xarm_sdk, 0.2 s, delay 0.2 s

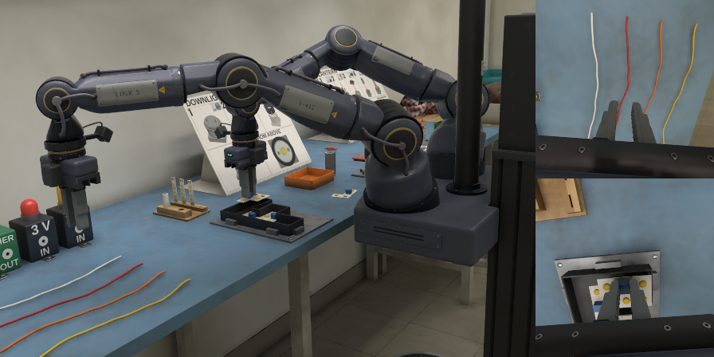R 444 213 58, 0 0 -100, 0 -100 0, 13. L 420 713 142, -1 0 -100, -100 0 1, 18. Base. Camera -488 1276 486, 61 -75 -27, -78 -62 -6
right.set_servo_cartesian([443.9, 212.5, 57.9, 179.7, 0.2, -0.2])
right.set_gripper_position(100)
left.set_servo_cartesian([420.3, 713.0, 142.5, 179.7, -0.1, -90.2])
left.set_gripper_position(138)
base.move(0.0, 0.0, 0.0)

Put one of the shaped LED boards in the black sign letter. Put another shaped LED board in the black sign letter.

right.set_servo_cartesian([444.0, 212.1, 55.0, 179.8, 0.2, -0.3])
right.set_gripper_position(53)
left.set_servo_cartesian([420.2, 713.0, 142.3, 179.7, -0.1, -90.2])
base.move(0.0, 0.2, 0.0)
